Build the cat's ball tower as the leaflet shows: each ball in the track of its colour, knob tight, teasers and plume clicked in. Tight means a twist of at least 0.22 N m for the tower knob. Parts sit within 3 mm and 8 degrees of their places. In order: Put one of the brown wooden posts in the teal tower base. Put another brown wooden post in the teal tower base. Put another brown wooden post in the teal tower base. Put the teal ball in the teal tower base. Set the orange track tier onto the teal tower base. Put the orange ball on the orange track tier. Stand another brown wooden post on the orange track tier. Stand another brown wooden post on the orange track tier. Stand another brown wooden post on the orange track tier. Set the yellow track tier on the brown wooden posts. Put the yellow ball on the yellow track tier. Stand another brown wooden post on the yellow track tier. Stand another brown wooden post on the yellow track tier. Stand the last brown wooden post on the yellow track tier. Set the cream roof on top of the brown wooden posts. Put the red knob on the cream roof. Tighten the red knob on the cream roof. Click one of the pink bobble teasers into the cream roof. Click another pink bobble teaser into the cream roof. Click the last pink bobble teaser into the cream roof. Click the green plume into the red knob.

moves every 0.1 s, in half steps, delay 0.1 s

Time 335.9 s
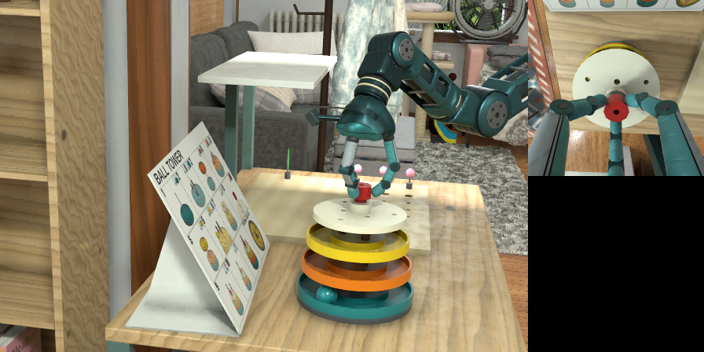C515 R544593570499600500560500580033t500475652i521512653m478512652e605565615

R499500502501392498500t500498501i501500500m499500500
R500500500498402499500i499499500m501500500
R501500498498420499500t500503499i494497498m505497498
R500498500500432500500t500508497i490494496m510494496
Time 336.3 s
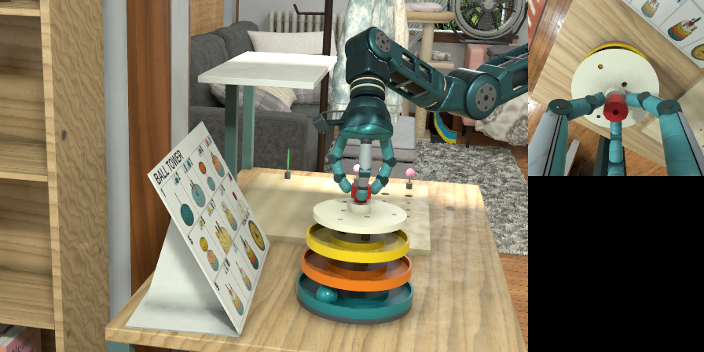C515 R544593570500600501499499600036t500473652i522513652m477513652e599556617

R500498500500444500500t500501500i501500500m499501500
R500498500498468499500t500502500i496498499m504498499
R500498500498498499500t500505498i491495496m509495496
R500500500500534500500t500509496i487492494m513492494
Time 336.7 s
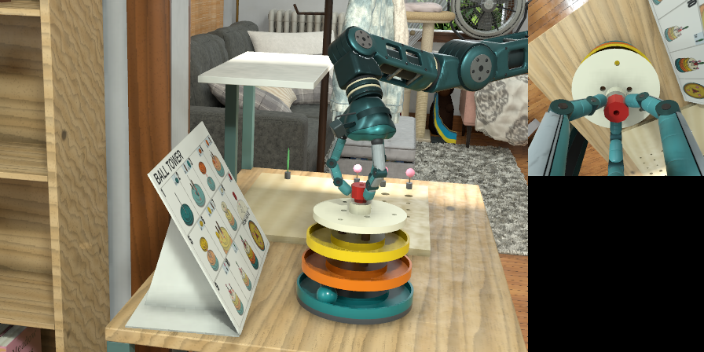C515 R544593570500600500462500592032t500476652i521512652m478513652e595543616

R500500500500558500500m512493495
R500498500500574500500t500508497
R500498500500588500500
R500498500499602502500t500505498i492495497m508496497
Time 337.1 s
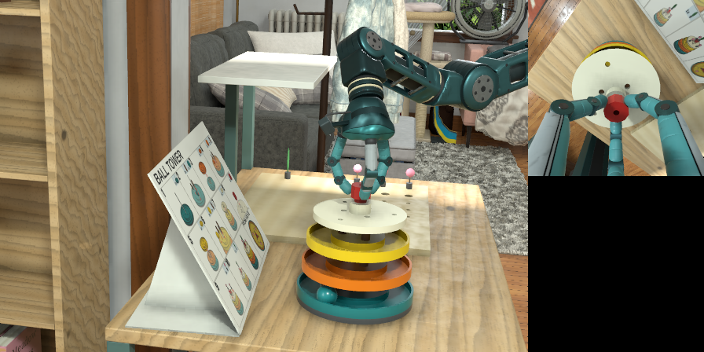C515 R544593570500600500495500600029t500477651i520511651m480512651e598555617

R502498501499608502500t500501499i498499499m502499499
R500498500499584502500t500499500i501500500m499500500
R500500500500506500500t500499500i501501500m499501500
R502500501503432499500t500498500i501501500m498501500
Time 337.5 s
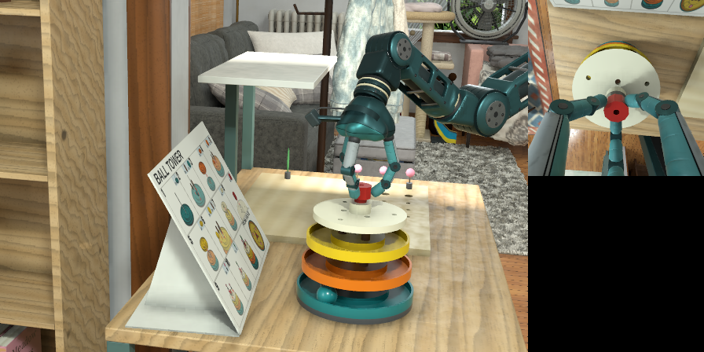C515 R544593570500600500560501580032t500476651i521512652m479512652e604565615

R499500502503396499500
R500500500500396500500t500501501i501500500
R501500498498412499500t500501500i497498499m503498499
R500500500498428499500t500505499i491495497m508495497
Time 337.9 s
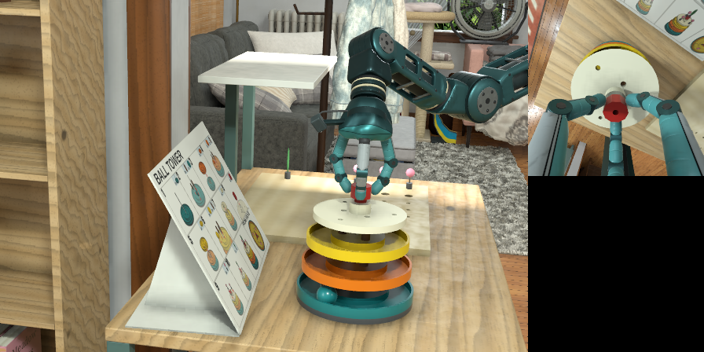C515 R544593570499600501506499600035t500474651i522513652m477513652e600557617

R499498502498436499500t500509496i487492494m513492494
R500498500500458500500
R500498500500484500500i488493495m512493495
R500498500500520500500
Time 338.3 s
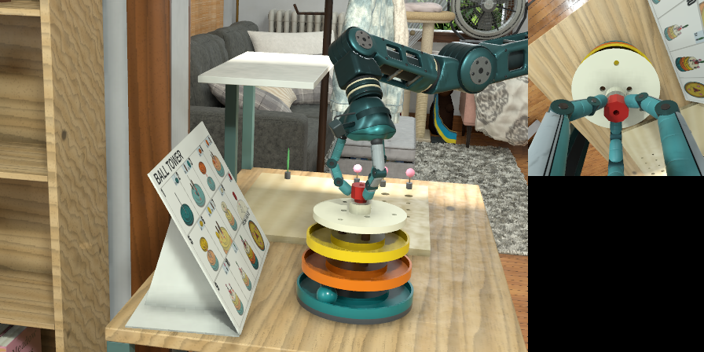C515 R544593570500600500462500593030t500477651i520511651m480512651e596544616

R500498500500550500500
R500498500500568500500
R500498500500584500500
R500498500499598502500t500506498i490494495m510494496
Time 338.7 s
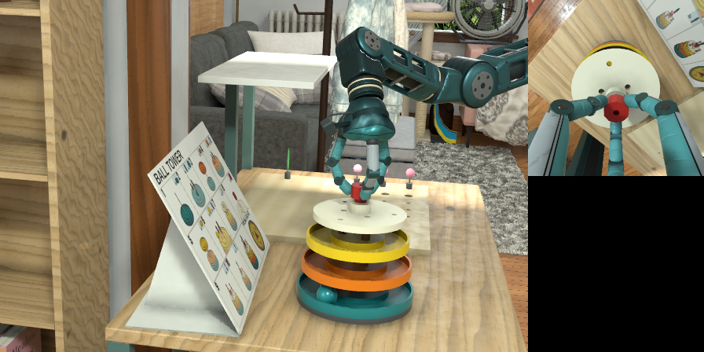C515 R544593570500600501489499599029t500477651i520511652m480512651e598554617

R500498500499606502500t500503499i496498498m504498498
R500498500499602502500t500499500i501500500m499500500
R500498500500540500500
R502498501500458500500t500498500i501501500m499501500
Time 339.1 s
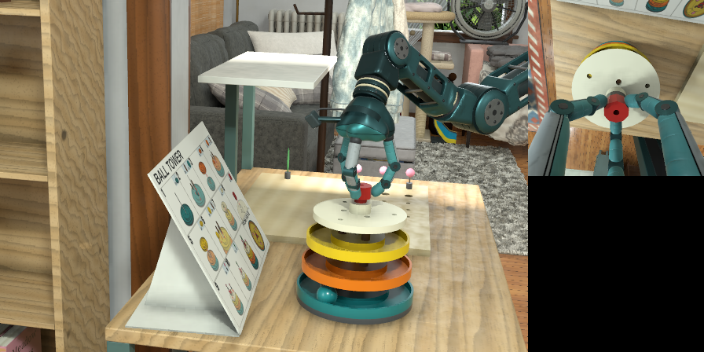C515 R544593570500600500557500582031t500476651i520512652m479512651e604565615

R501500503500406500500t500498500i501501500m499501500
R499500502500392500500t500499501m498501501
R498500499500404500500t500499501i499499500m500500501
R501500498498422499500t500504499i493496498m506497498
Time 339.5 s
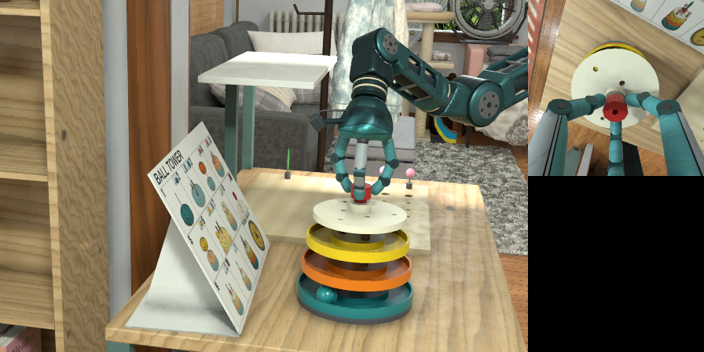C515 R544593570499600501512499599035t500474651i522513652m477513652e600559617

R503500499499434497500t500508497i488493495m512493495
R500498500500448500500t500510496i487492494m514492494
R500498500500472500500t500508497
Rm512493495
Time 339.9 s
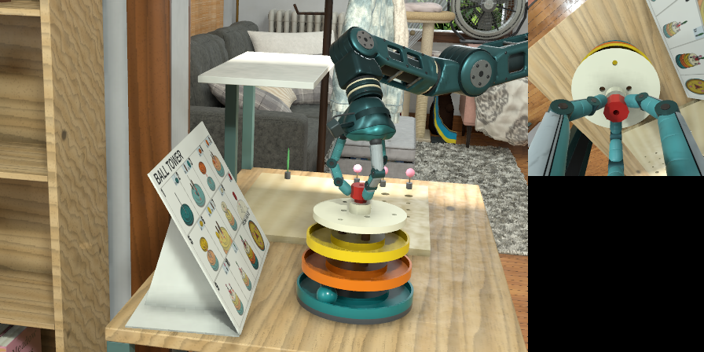C515 R544593570500600500464499593030t500477651i520511651m479512651e596545616

hold
R500498500500500500500
hold
hold
R498498499500526500500
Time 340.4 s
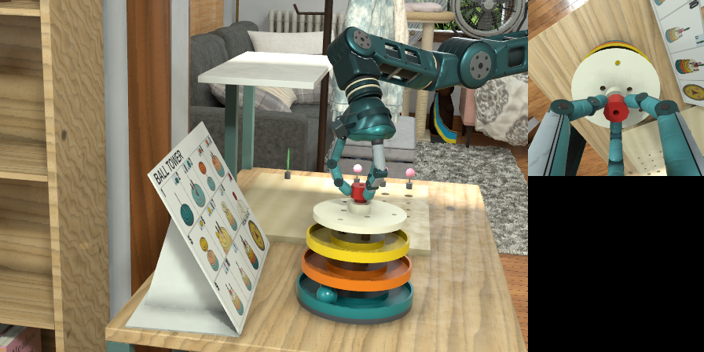C515 R544593570500600500461499592029t500477651i520511651m480512652e595542616

R500498500500554500500
R500498500499568502500
R500498500499580502500t500506498m511494495
R500498500500596500500t500505498i491495496m509495496
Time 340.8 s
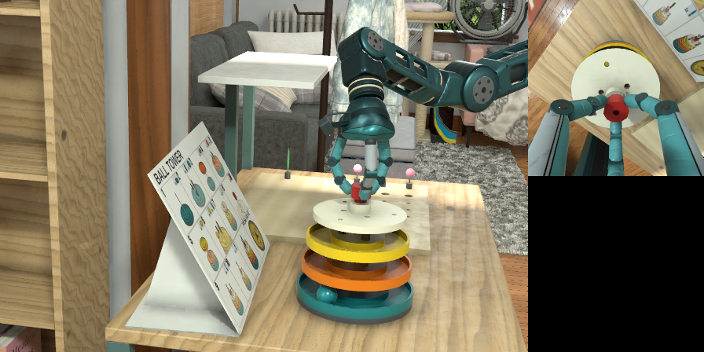C515 R544593570500600501496499600029t500477651i520511651m480512652e598554617

R500498500500608500500t500502499i496498498m504498498
R500498500499608502500t500500499i501500500m499500500
R500498500499548502500t500499500
R502498501500464500500t500498500i501501500m499501500
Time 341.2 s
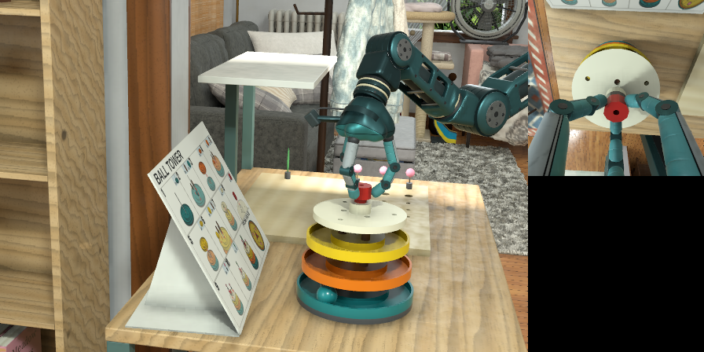C515 R544593570500600500563500578032t500476651i521512652m478512652e604565615

R502500501503408499500t500498500i501501500m498501500
R499500502500390500500t500498501m499501500
R500500500498400499500t500502501
R501500498498420499500t500502501
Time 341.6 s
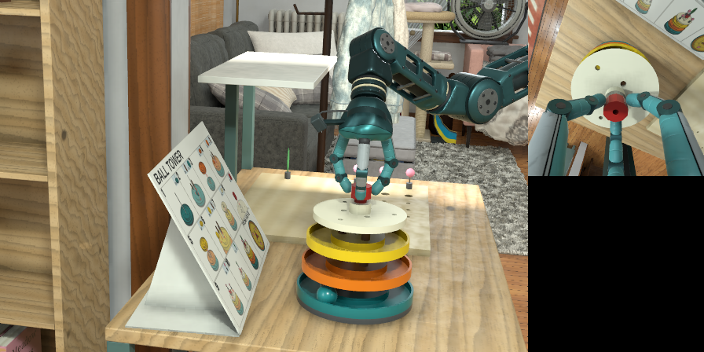C515 R544593570499600501506499600036t500474652i522513652m477513652e601559616

R501500498500434500500t500503501
R500498500500444500500t500502499i495497499m505497499
R499498502500468500500t500506497i490494496m511494496
R499500502500498500500t500509496i485492494m515492494
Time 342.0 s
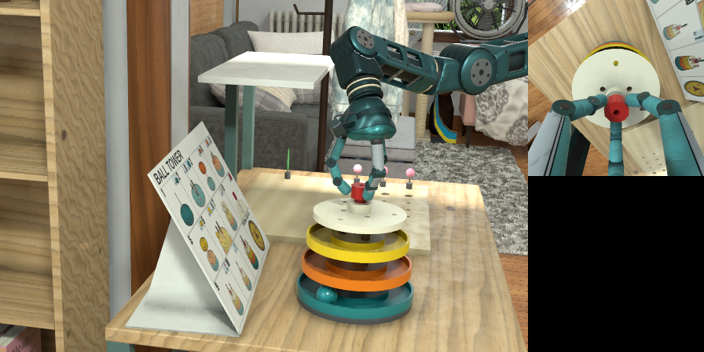C515 R544593570499600500462499593032t500477652i522512652m478513652e596546616

R500500500500534500500
R500500500500560500500i489493495m511494495
R500500500500576500500t500505498i492495497m507496497
R500500500500592500500
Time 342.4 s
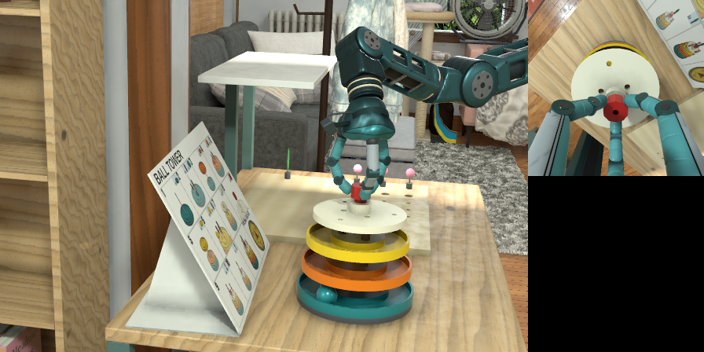C515 R544593570500600501489499599029t500477651i520511652m480512651e597552617

R501500498499604502500t500504499i495497498m505497498
R501500498499610502500t500501500i499499500m501499500
R501500498499584502500t500499500i501500500m499500500
R501500498500506500500t500499500
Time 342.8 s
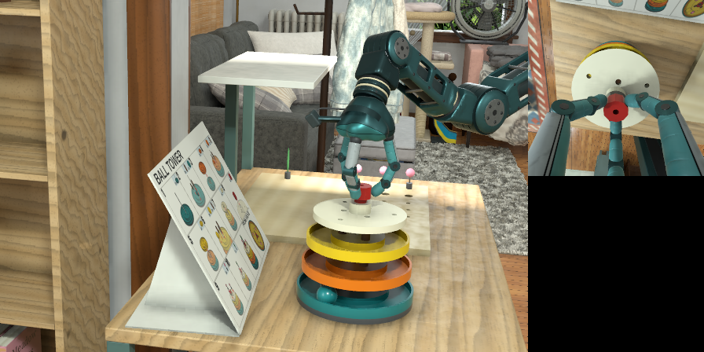C515 R544593570500600500557500582031t500476652i521512652m479512652e604564615

R500500500501432498500t500498499i501501499m499501499
R499500502501394498500t500497500i501501500m498501500
R499500502500394500500t500499501m502499501
R500500500498410499500t500503500i496498499m504498500
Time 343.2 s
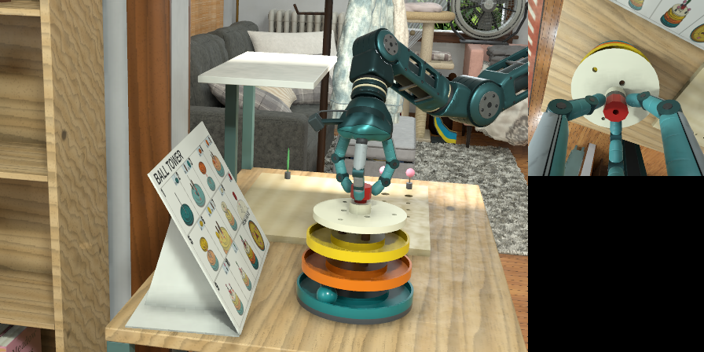C515 R544593570500600501515499599035t500474652i523513652m478513651e601561616

R500498500498428499500t500508498i490494497m509495497
R500498500500436500500t500511496i486492494m513493494
R499498497500456500500t500508497i488493495m511494495
R501498498t500507497i490494495m509495495
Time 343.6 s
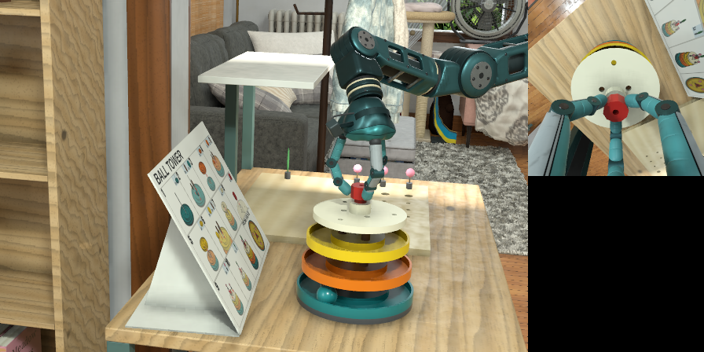C515 R544593570500600501465499594030t500477652i520512652m480511652e596547617

R501498498497518501500
R501498498499548502500t500508497i488493495m511494495
R501498498500568500500
R501498498500584500500
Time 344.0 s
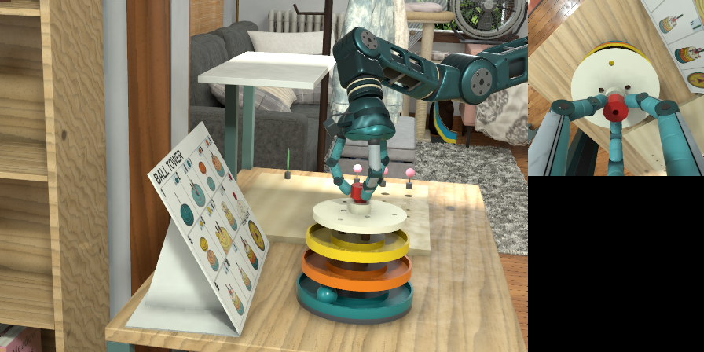C515 R544593570499600500482499598029t500477652i520512652m480511651e597550617

R501498498500600500500t500507497i490494495m510494495
R501498498499610502500t500503499i495497498m504497498
R501498498499610502500t500499500i501500500m499500500
R501498498499550502500
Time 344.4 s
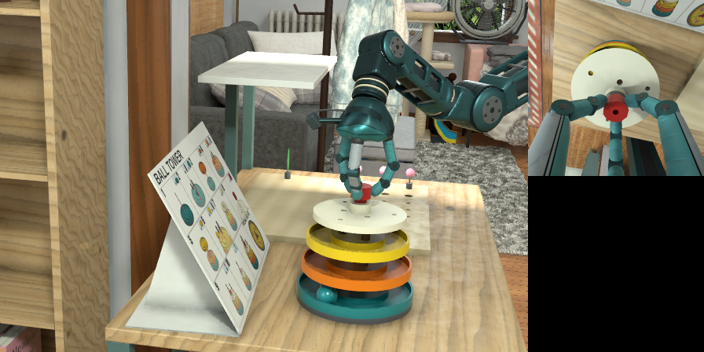C515 R544593570500600500549500587030t500476652i520512652m480512652e603563616

R500500500500466500500t500498500i501501500m498501500
R497500501502408501500t500498500i501501500m498501500
R497500501500390500500t500499501m499500501
R500500500500402500500t500501500i498499499m501499500
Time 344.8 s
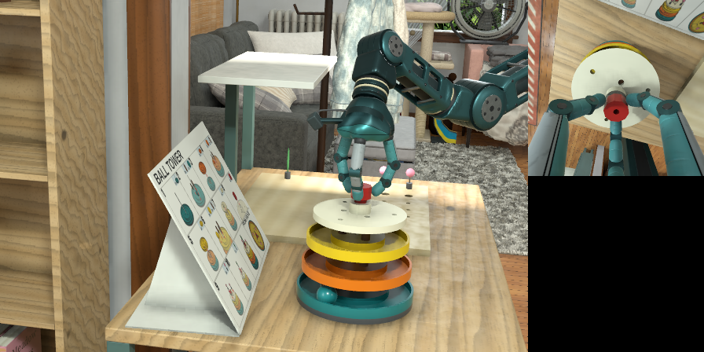C515 R544593570499600501525499597035t500474652i523513652m478513652e602562616

R500498500498420499500t500505498i493496497m507496497
R500498500498432499500t500509497i488493495m512493495
R498498499500444500500t500509497i487493495m512493495
R498498499500468500500t500505498i492495497m507496497
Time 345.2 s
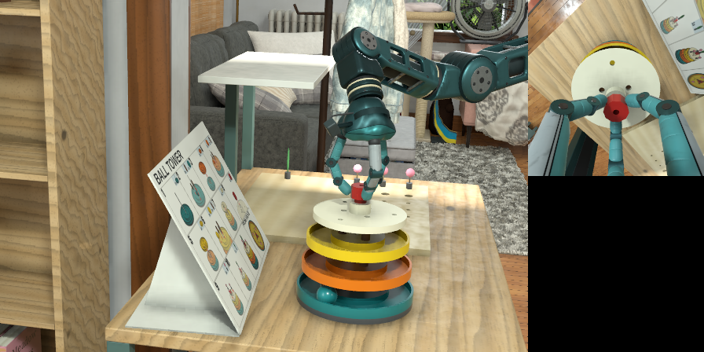C515 R544593570500600500469500595030t500477651i521512651m480511651e597549617

R501498498500500500500m507496497
R500498500500534500500t500506498i490494496m509495496
R500500500500560500500t500507497i489494495m511494495
R500500500499576502500
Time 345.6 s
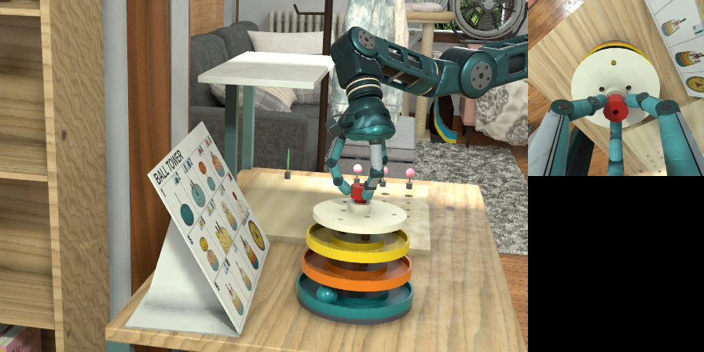C515 R544593570500600501476499597030t500477651i520512652m480511651e596547617

R501500498499592502500t500505498i492496497m508496497
R501500498500604500500t500503499i495497498m505497498
R501498498500610500500t500501500i499499500m501499500
R499500497499586502500t500499500i501500500m499500500
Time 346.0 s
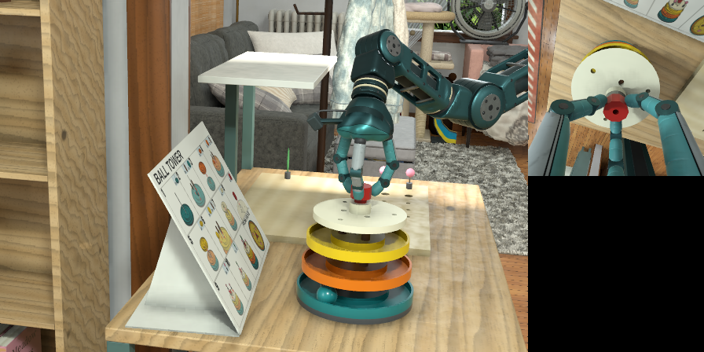C515 R544593570500600500541500591030t500476652i521512652m480512652e602562616

R500500500499508502500t500499500m499501500
R500500500502432501500t500498500i501501500m498501500
R497500501503394499500t500498500
R497500501501394498500t500499501
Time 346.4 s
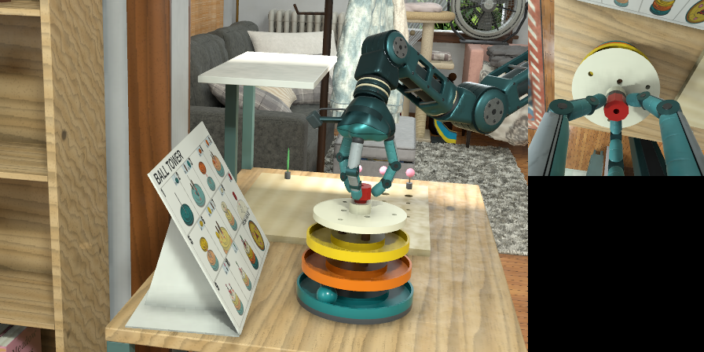C515 R544593570499600501535500594034t500474652i523513652m478513652e603564616

R500500500498410499500t500504499i494497498m505497498
R502500501498426499500t500508498i489494496m511494496
R500500500500436500500t500510496i486492494m514492494
R500498500500456500500t500506498i490494496m509495497
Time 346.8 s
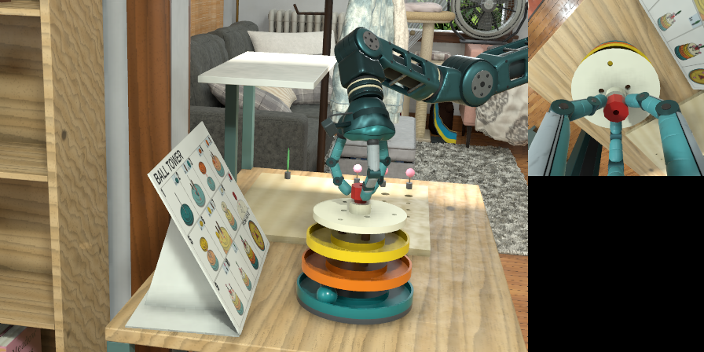C515 R544593570500600500474500597030t500477651i521512652m480512651e597551617

Rt500504498i492495496m507496497
R500498500500518500500
R500498500500548500500i492495497
R501498498500568500500t500505498i493496497
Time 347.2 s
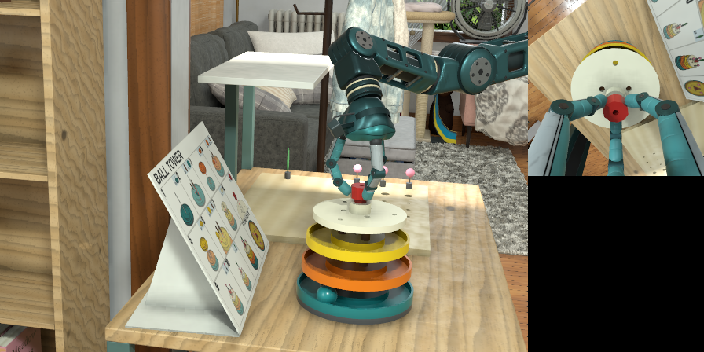C515 R544593570500600501470499596030t500477651i520512652m480512651e596545616

R501500498499584502500
R500500500499598502500m507496497
R500498500499608502500t500502499i497498499m503498499
R501498498500608500500t500499500i501500500m499500500
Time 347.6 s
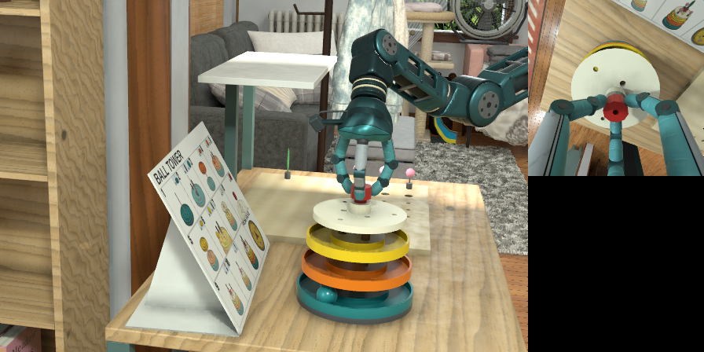C515 R544593570500600500531500595030t500477651i520512652m480512651e601561617

R501498498500550500500t500499500
R500500500500464500500t500498500i501501500m499501500
R499500502502406501500t500497500i501501500m498501500
R499500502500390500500t500499501m499500501
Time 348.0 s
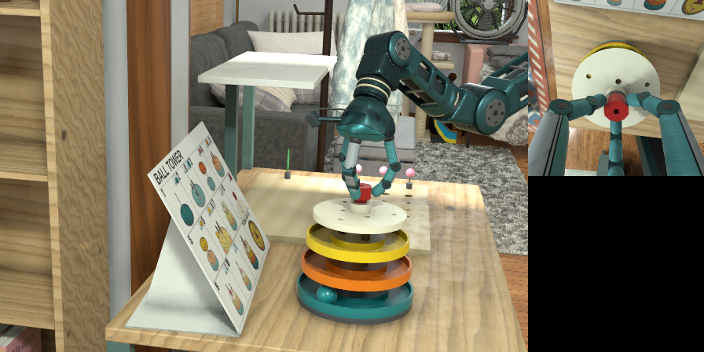C515 R544593570500600501543500590034t500475651i523513652m479512652e604564615

R500500500498402499500t500499501i499500500
R500500500498420499500t500504499i493496498m506497498
R500500500500432500500t500508497i488493495m512493495
R500498500500444500500t500510496i486492494m514492494
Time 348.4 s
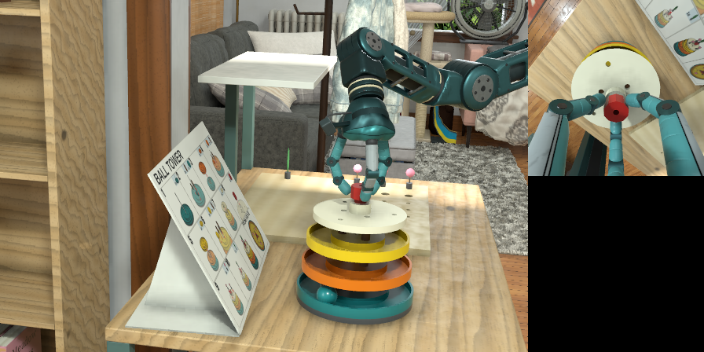C515 R544593570499600500480499598032t500475652i521512652m479512652e598553617

R501498498500468500500
Ri489493495m510494495
R501498498500498500500t500505499i492495497m507496497
Rt500506498i490494496m509495496
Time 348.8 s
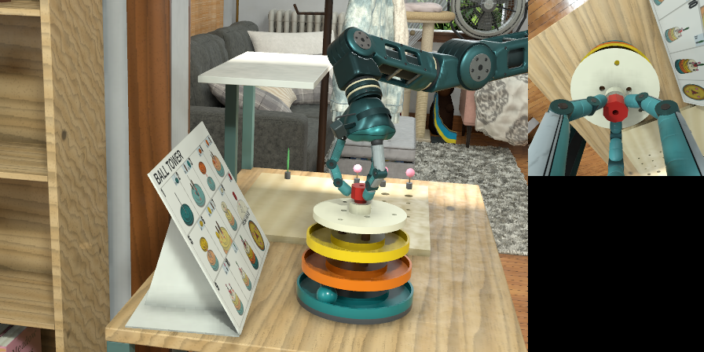C515 R544593570499600500461499592029t500476651i520512652m481511651e595543616

Rt500507497i489493495m510494495
R501498498500508500500t500508497i488493494m511493495
R501498498500532500500
R501498498500556500500
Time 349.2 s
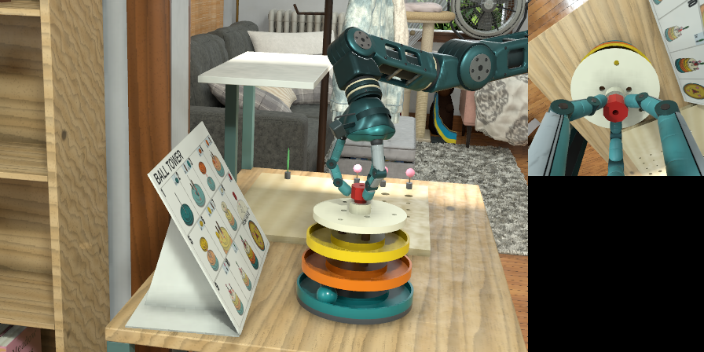C515 R544593570500600501464499593029t500477651i520512652m480511652e596543616

R501498498499568502500
R501498498499584502500
R501498498500600500500t500506498i490494496m509495496
R501498498500610500500t500502499i496498498m504498498
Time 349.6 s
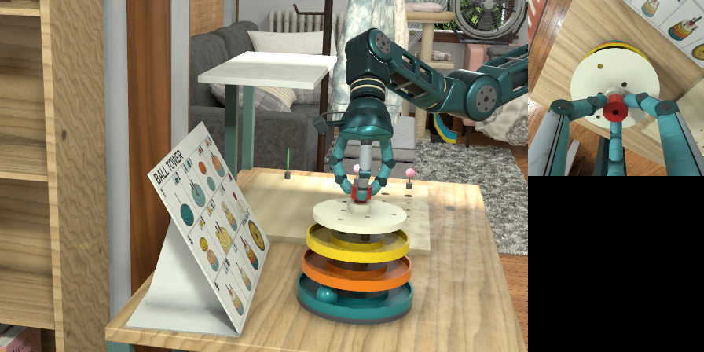C515 R544593570500600501516499599029t500477651i520512652m480511652e600558617

R501498498499604502500t500499500i501500500m499500500
R501498498499534502500t500499500m499501500
R501498498499452502500t500498500i501501500m498501500
R497500501500402500500t500498500i501501500m498501500
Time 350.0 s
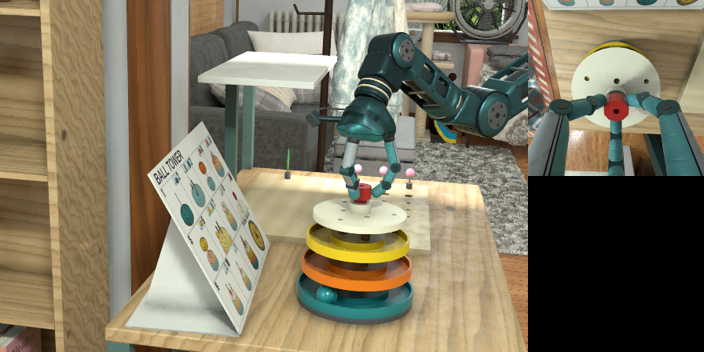C515 R544593570500600500555500583033t500475652i522513652m479512652e605565615

R497500501500392500500t500498501m501500501
R497500501500406500500t500502500i496498499m503498499
R500498500500424500500t500507498i491495497m509495497
R500498500500434500500t500511496i486492494m514492493
